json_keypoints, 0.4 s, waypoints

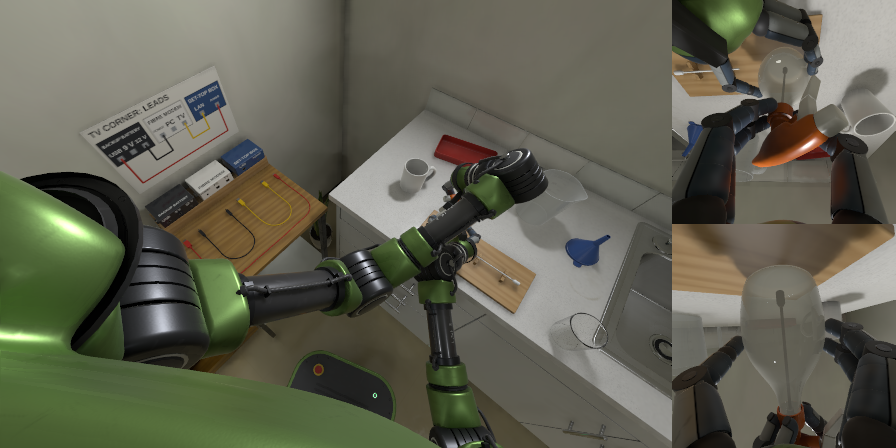R 601 -125 88, 86 13 -50, -15 99 1, 84, tips 0 -52 145, 12 51 146, -12 48 146. L 606 -119 177, 22 -13 -97, 49 87 -1, 17, tips 0 16 143, 12 -16 145, -12 -21 146. Base. Camera 97 24 773, 48 20 -85, 37 -93 0
{"right": {"points": [498.3, -141.0, 147.2, 608.9, -176.9, 87.2, 593.6, -73.9, 87.8], "thumb": [0.0, -51.8, 144.9], "index": [11.5, 50.8, 146.2], "middle": [-11.5, 48.3, 146.4]}, "left": {"points": [580.1, -102.9, 292.7, 615.5, -102.2, 176.5, 597.1, -134.9, 176.8], "thumb": [0.0, 16.4, 143.3], "index": [11.5, -15.7, 145.5], "middle": [-11.5, -20.7, 146.5]}, "base": [0.0, 0.0, 0.000]}

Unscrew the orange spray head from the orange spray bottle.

{"right": {"points": [498.5, -140.8, 147.1, 610.9, -189.0, 87.1, 592.0, -61.6, 87.7], "thumb": [0.0, -63.6, 144.9], "index": [11.5, 61.6, 146.3], "middle": [-11.5, 61.6, 146.4]}, "left": {"points": [579.6, -102.7, 293.5, 611.5, -108.3, 177.4, 600.3, -128.2, 177.5], "thumb": [0.0, -8.2, 131.7], "index": [11.5, 3.4, 137.0], "middle": [-11.5, 6.8, 134.0]}, "base": [0.0, -0.1, 0.000]}
